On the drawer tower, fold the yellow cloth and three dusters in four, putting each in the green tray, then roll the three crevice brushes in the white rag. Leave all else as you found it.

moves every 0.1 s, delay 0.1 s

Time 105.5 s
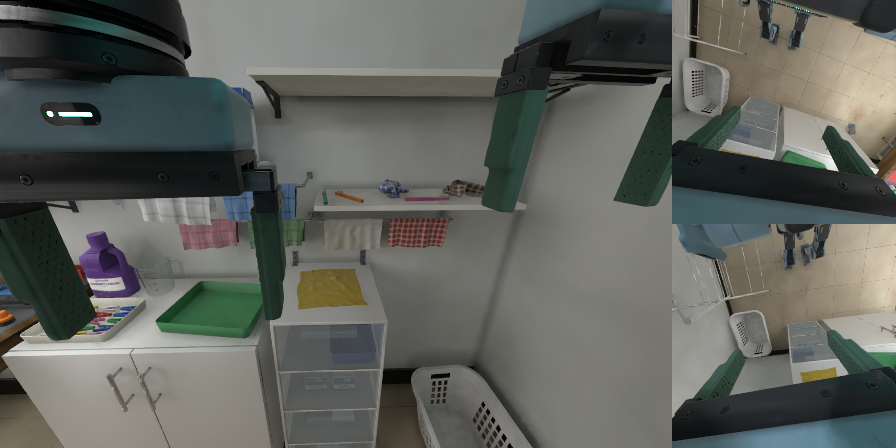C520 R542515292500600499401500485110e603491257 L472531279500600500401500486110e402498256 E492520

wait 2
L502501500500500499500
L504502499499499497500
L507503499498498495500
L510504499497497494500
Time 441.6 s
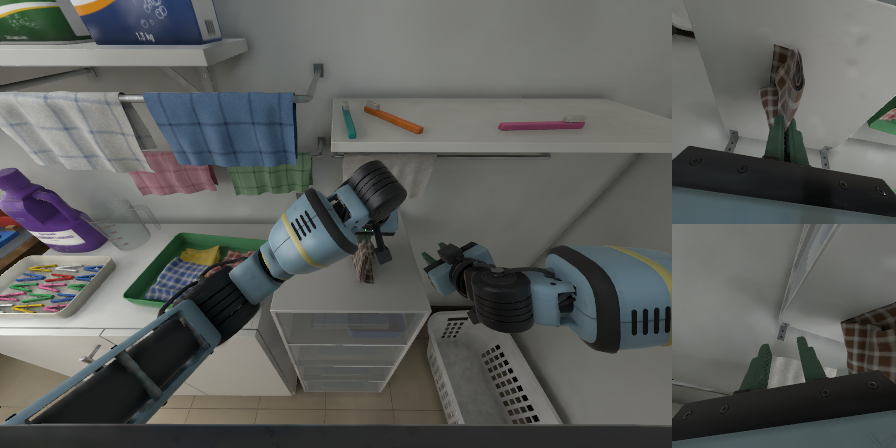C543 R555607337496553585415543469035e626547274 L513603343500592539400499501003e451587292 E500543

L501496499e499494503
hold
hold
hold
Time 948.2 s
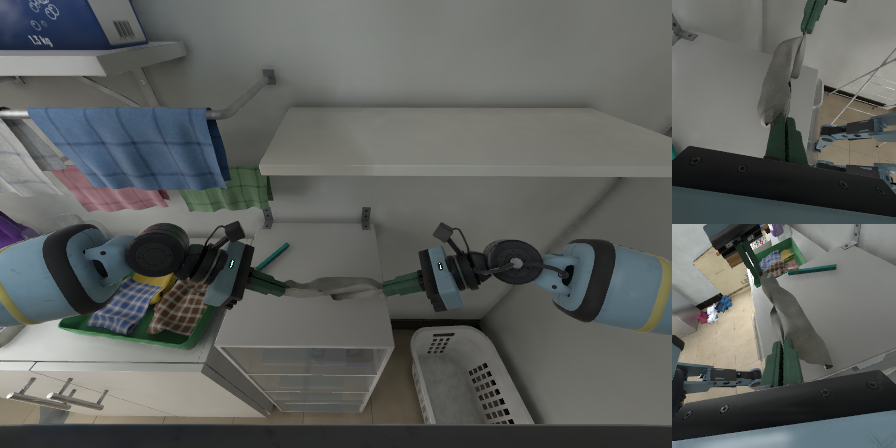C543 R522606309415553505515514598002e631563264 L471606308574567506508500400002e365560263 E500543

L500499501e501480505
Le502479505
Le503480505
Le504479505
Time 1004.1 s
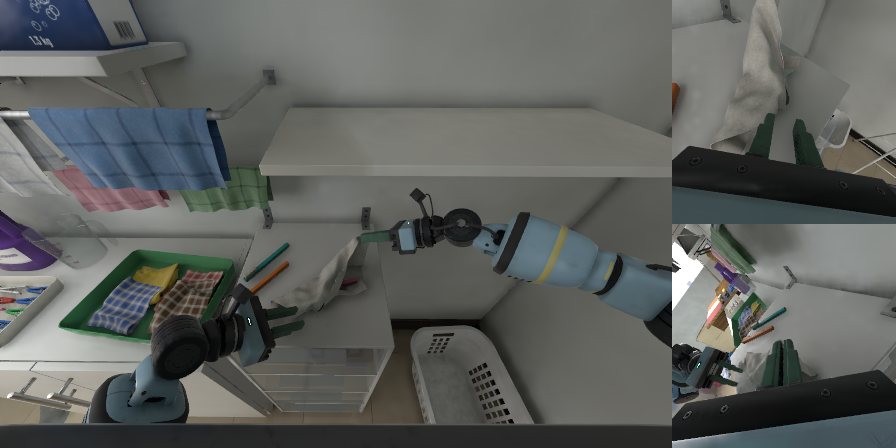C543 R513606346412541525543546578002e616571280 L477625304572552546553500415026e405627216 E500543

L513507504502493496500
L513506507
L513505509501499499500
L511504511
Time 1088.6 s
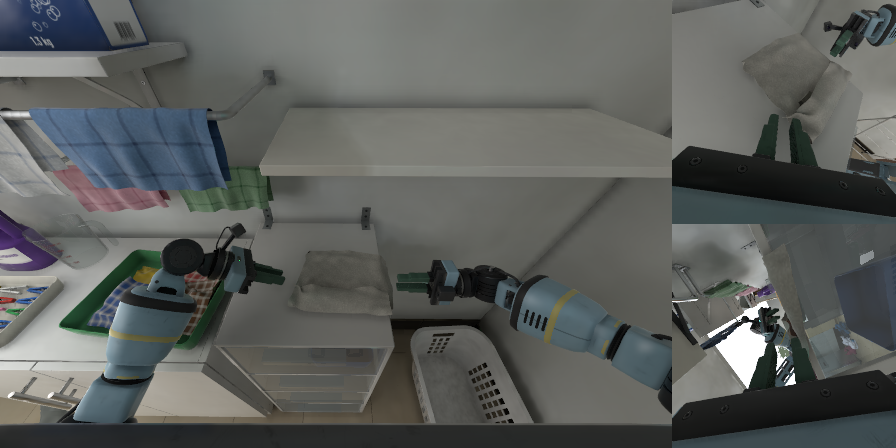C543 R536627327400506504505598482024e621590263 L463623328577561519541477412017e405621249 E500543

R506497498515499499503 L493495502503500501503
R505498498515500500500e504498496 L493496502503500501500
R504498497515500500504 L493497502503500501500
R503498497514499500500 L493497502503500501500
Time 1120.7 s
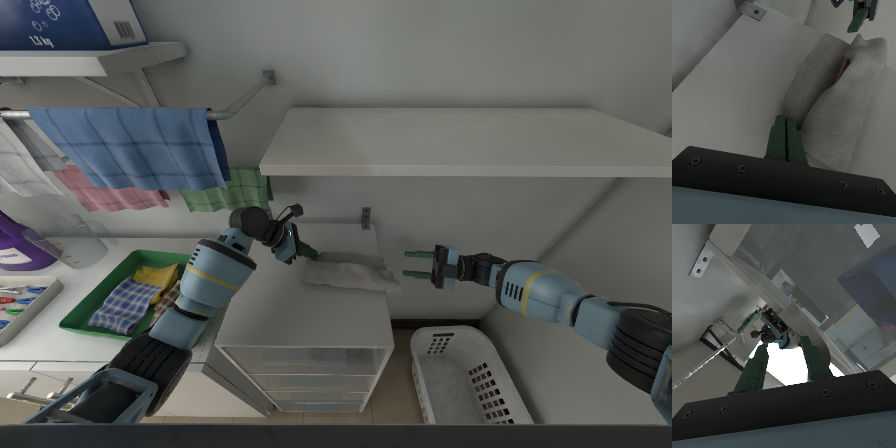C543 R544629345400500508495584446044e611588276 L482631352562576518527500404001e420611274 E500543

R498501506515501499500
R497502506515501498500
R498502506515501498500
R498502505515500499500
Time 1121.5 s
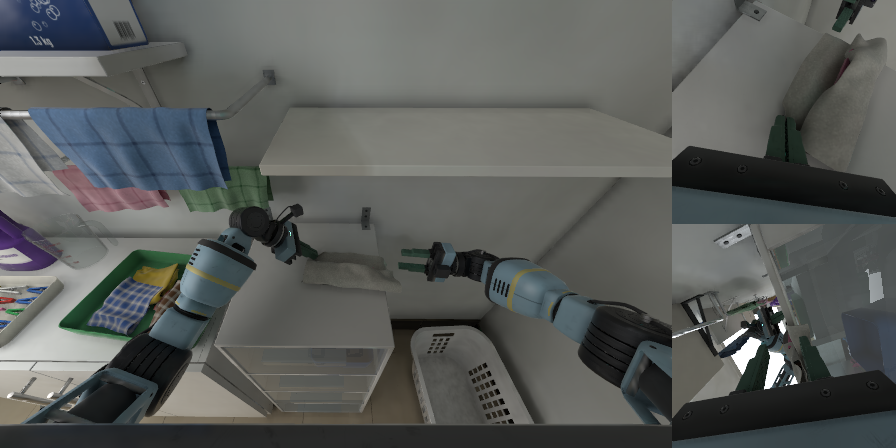C543 R542630349400499509498599488041e605591279 L482630352563576518527500404001e420611274 E500543

R499502503507501499500
R499501502504501500500
hold
R500500500500500500500
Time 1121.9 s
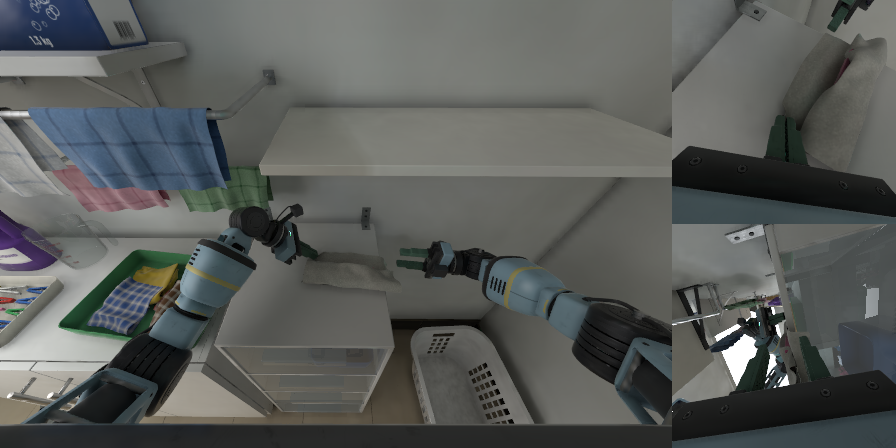C543 R541631350400499509499600499041e604591280 L482630352562576517527500404001e420611274 E500543

hold
R500501500500500500504
R498503501
R497504501500501500514
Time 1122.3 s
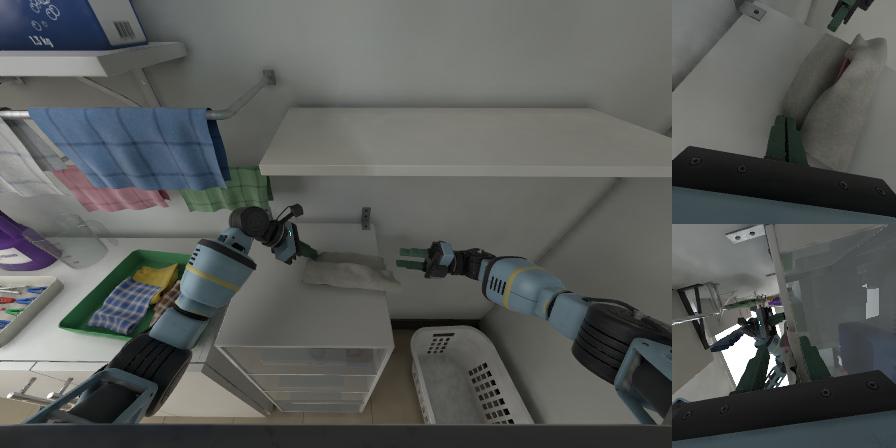C543 R541631350400499509499600500042e604591280 L482630352562576518527500404001e420611274 E500543

R497505501500502499500
R497505501500502499500
R496504501500502500500
R495504501500502500504
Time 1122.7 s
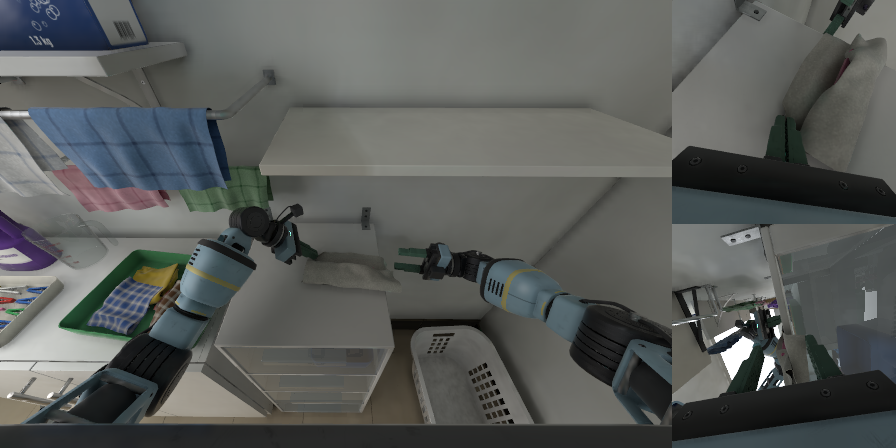C543 R540633351401500511500600500056e603592279 L482630352563576518527500404001e420611274 E500543

R496504501
R495503501
R495502501500501500500
R494501501
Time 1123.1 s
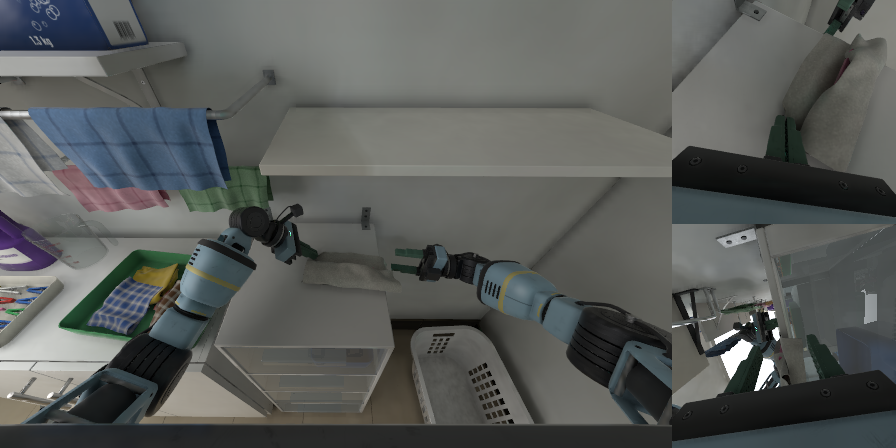C543 R538634351401500513500600500060e602593279 L482630352563576518527500404001e420611274 E500543

R495501500
R494501500
R494501500
R494500500
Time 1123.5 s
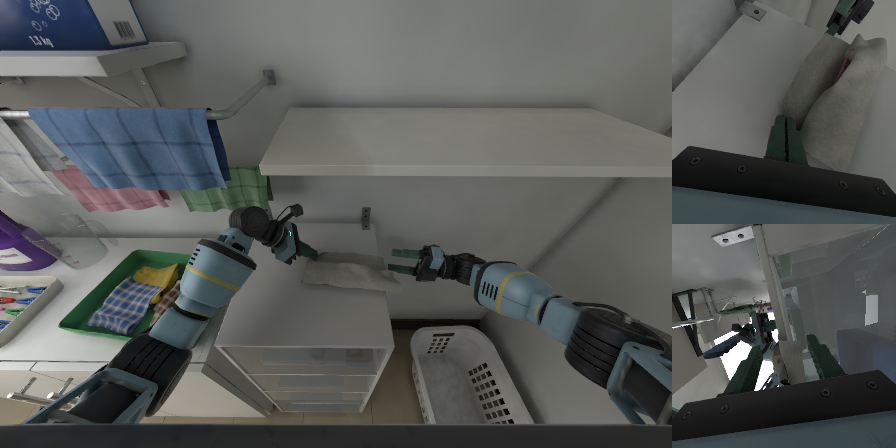C543 R535634351401500514500600500060e602594279 L482630352563576518527500404001e420611274 E500543

R494500500
R494500501
R494500501
R494500501
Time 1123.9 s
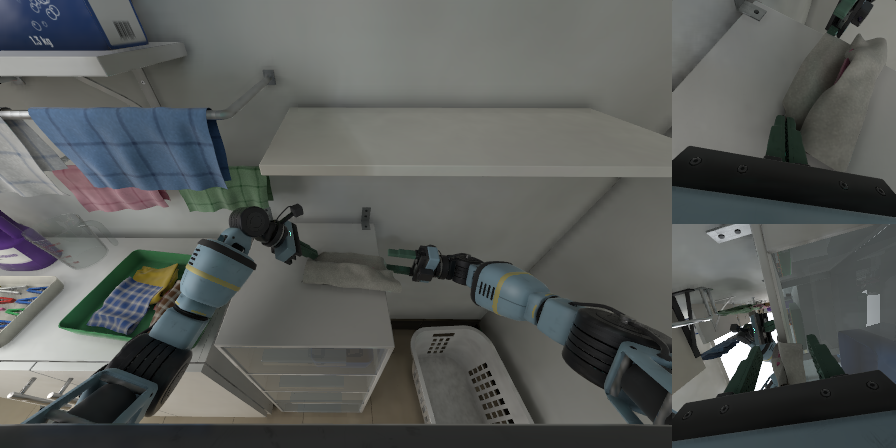C543 R533634351401500514500600500060e601594279 L482630352563576518527500404001e420611274 E500543

R494501500
R495501500
R495500500
hold
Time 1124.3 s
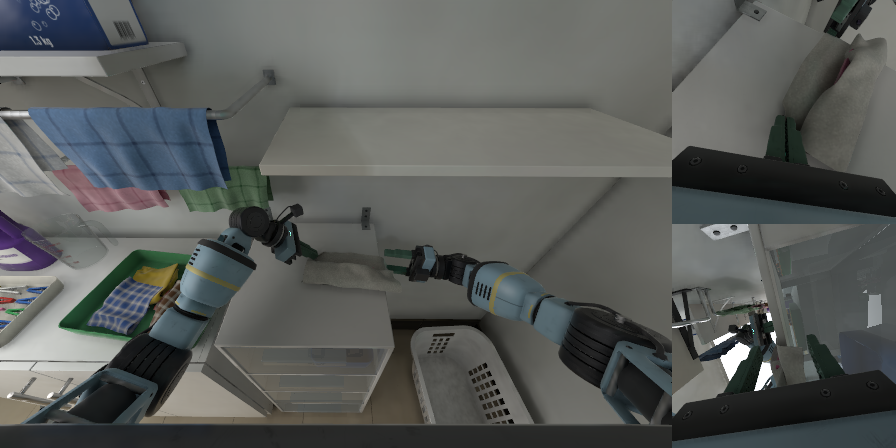C543 R530635351401500514500600500060e600594279 L482630352563576518527500404001e420611274 E500543

R498500500
hold
hold
hold
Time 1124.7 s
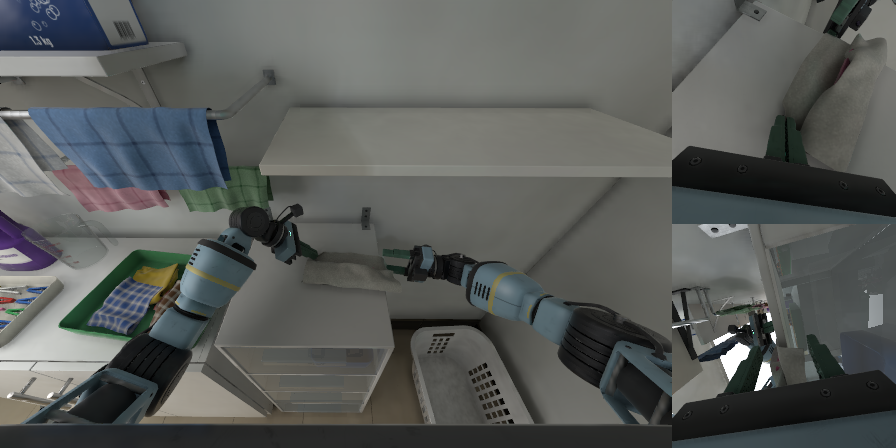C543 R529635351401500514500600500060e600594279 L482630352563576518527500404001e420611274 E500543

R501499501
R501498501500501500495
R502497501
R502496501500501500493
R503496501
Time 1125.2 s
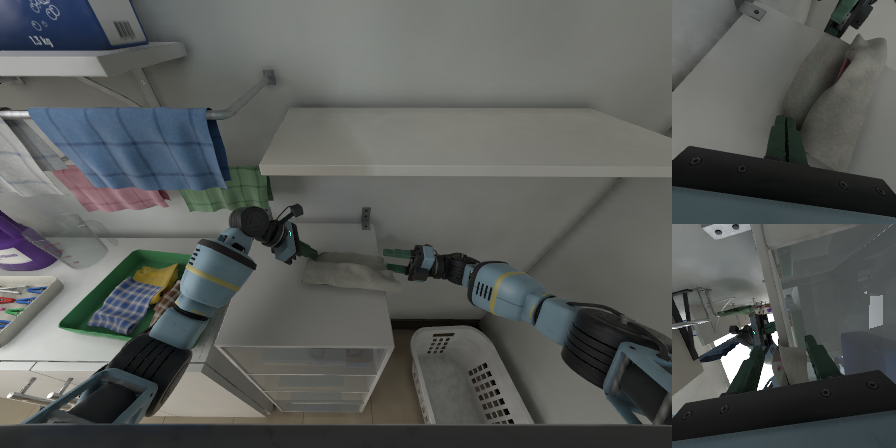C543 R530634351401500515500600500049e601594279 L482630352563576518527500404001e420611274 E500543

R504497500500500500492
R506497500
R506497501
R505497501500500500487
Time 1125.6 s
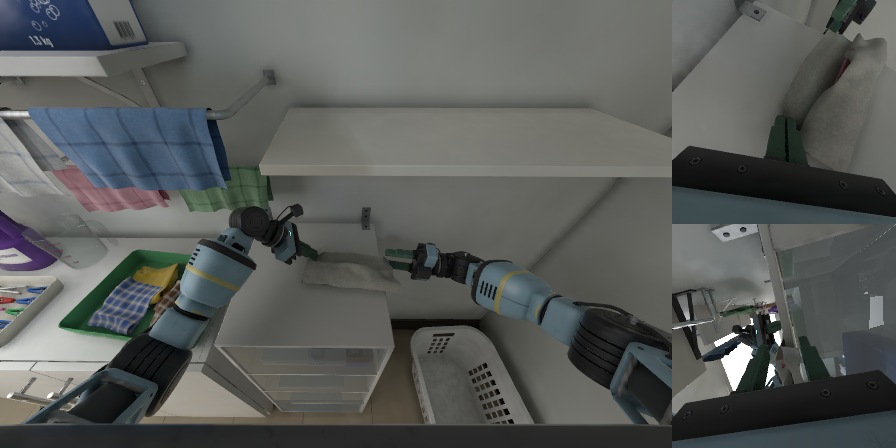C543 R532632351401500515500600500040e603593279 L482630352563576517527500404001e420611274 E500543

R504497500
R503497500500500500493
R502497500
R501498500
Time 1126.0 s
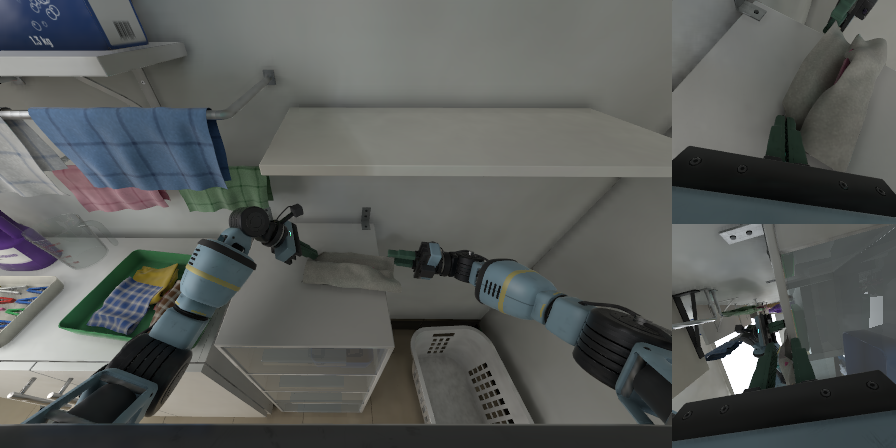C543 R533631352401500515500600500020e604592278 L482630352563576518527500404001e420611274 E500543

hold
hold
R500501500500499500494
R500501500500499500489
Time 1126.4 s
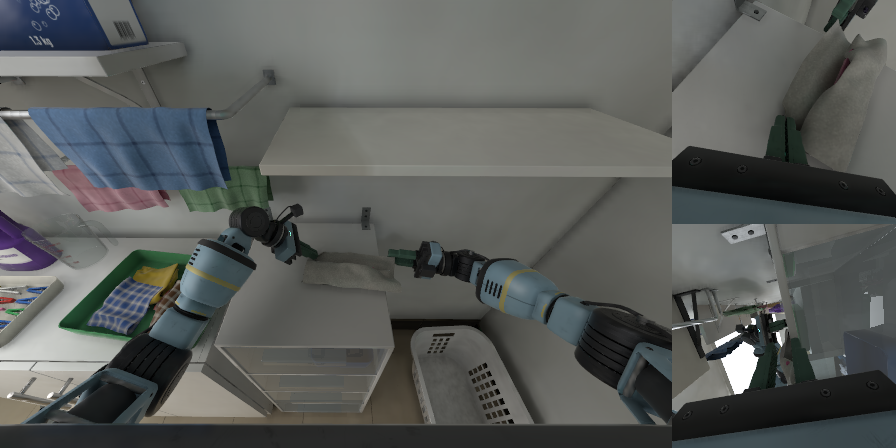C543 R534630351401500515500600500015e605592278 L482630352563576518527500404001e420611274 E500543

R500501500
R500502500500500500495
hold
R500502501
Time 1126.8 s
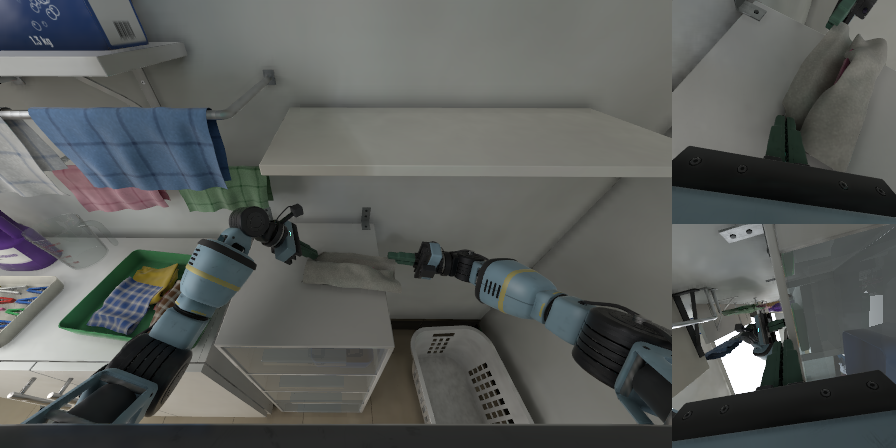C543 R534631351401500514500600500002e604592278 L482630352563576518527500404001e420611274 E500543

hold
hold
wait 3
R500499500503500500500 L500502499500500501500
R500498499506500499500 L500501499501500501500
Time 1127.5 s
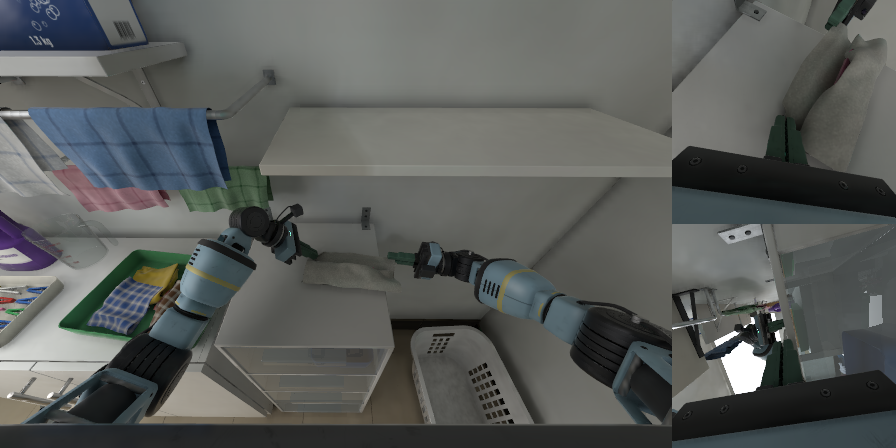C543 R534631352401500514500600501002e603593279 L482630352562576518527500404001e420611274 E500543

R500497499508500498500 L500500499502500500500
R500497499510500498500 L500499499502500500500
R500496499512500498500 L500497500503500500500
R500496498513499498500 L500496500503500500500
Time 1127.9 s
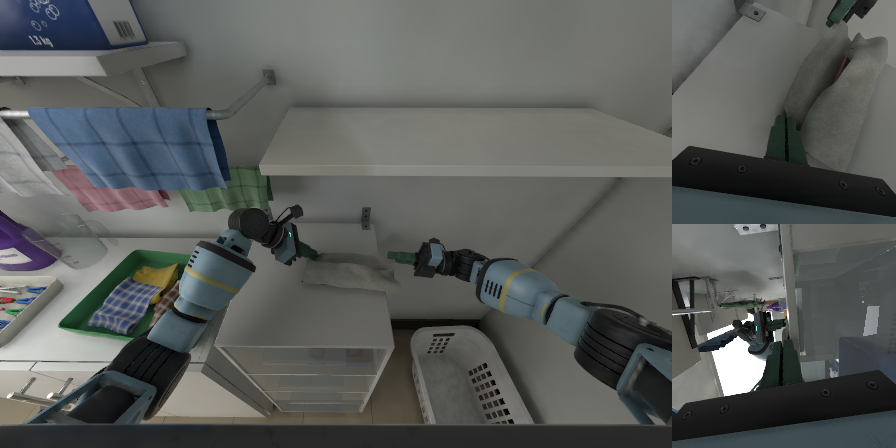C543 R534630351401500514502599514002e605592278 L482630351562576520527503404001e420611273 E500543

R501496498513499498500 L500496499503500500500
R500496498513500498500 L500497499503500500500
R500496499513500498500 L500497499504500500500
R500496498513500498500 L500497499504500500500
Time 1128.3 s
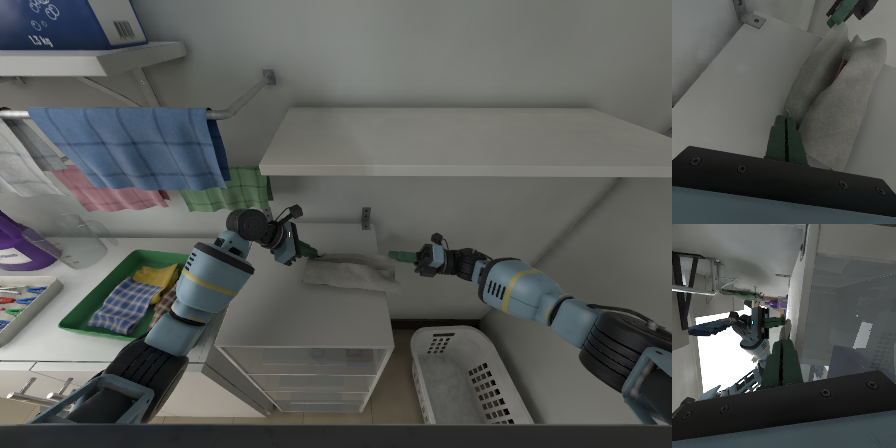C543 R534628350401500514505594533002e606592277 L482628351562575523526508404001e419612272 E500543

R500497498513499498500e503498499 L500498499503500500500
R500497498513499498500 L500497499503500500500
R500497498513500498500 L500498499503500500500
R500497497513500498500 L500497499504500500500
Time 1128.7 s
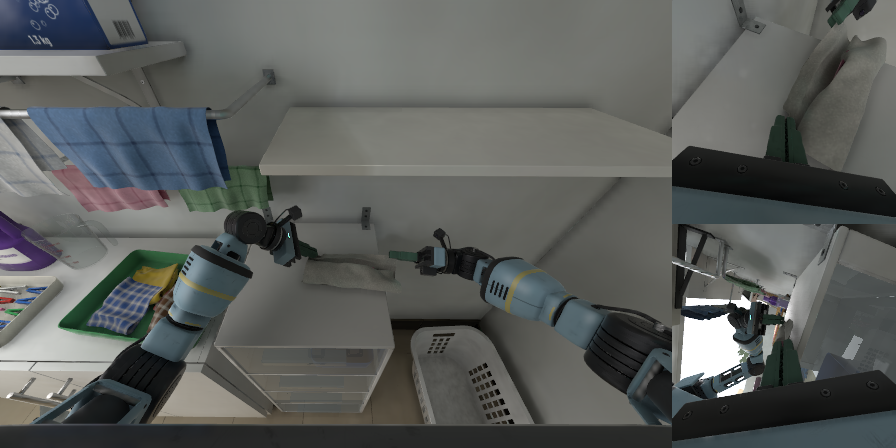C543 R534626349401500513507586551002e607592276 L482627350562574527526513404001e418613270 E500543

R500497497513500498500 L500498498504500500500
R500498498513500499500 L500498498503500500500
R500498498513499499500 L500498499503500500500
R500498497513499498500 L500498499503500500500
